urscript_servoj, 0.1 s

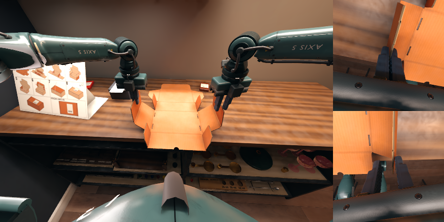R joints 124 39 -119 102 -69 80 42, 461 -189 1047, 3 -4 -100, 22 -98 5, 24. L joints 111 31 -111 86 -72 84 51, 511 160 1023, 0 2 -100, 0 -100 -2, 2. Torso joints 395. Base. Head 3 42. Camera 112 4 1329, 74 4 -67, 5 -100 0
servoj([2.1561, 0.6743, -2.0750, 1.7727, -1.1998, 1.4005, 0.7327]) # right
rq_move(199) # right
servoj([1.9455, 0.5473, -1.9306, 1.5095, -1.2552, 1.4579, 0.8821]) # left
rq_move(250) # left
set_torso([0.395])
set_base([0.000, 0.000, 0.0000])
set_head([0.0507, 0.7325])

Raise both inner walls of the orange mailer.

servoj([2.1488, 0.6599, -2.0426, 1.9114, -1.2378, 1.3525, 0.5270]) # right
servoj([1.9465, 0.5466, -1.9298, 1.5072, -1.2522, 1.4601, 0.8828]) # left
rq_move(255) # left
set_torso([0.394])
set_head([0.0512, 0.7304])
